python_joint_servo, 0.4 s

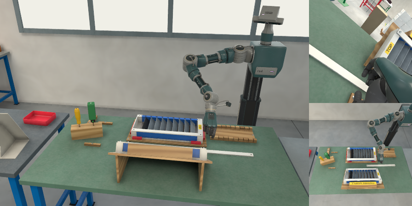R joints 67 74 -92 102 49 -39 48, 534 -337 84, 0 0 -100, 100 2 0, 21, tips 17 22 107, 17 72 108, 7 43 74, -10 40 66, -22 39 59. Torso joints 800. Base. Camera 1883 -489 926, -89 -12 -43, -14 99 0
arm.servo_j([1.174, 1.284, -1.608, 1.784, 0.859, -0.677, 0.832])
arm.gripper.move(0.021)
arm.move_thumb(0.017, 0.022, 0.107)
arm.move_index(0.017, 0.072, 0.108)
arm.move_middle(0.007, 0.043, 0.074)
arm.move_ring(-0.010, 0.040, 0.066)
arm.move_little(-0.022, 0.039, 0.059)
torso.move(0.800)
base.move(0.000, 0.000, 0.000)

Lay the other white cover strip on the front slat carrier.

arm.servo_j([1.122, 1.074, -1.561, 1.783, 0.688, -0.829, 1.043])
arm.move_ring(-0.010, 0.041, 0.066)
arm.move_little(-0.021, 0.039, 0.059)
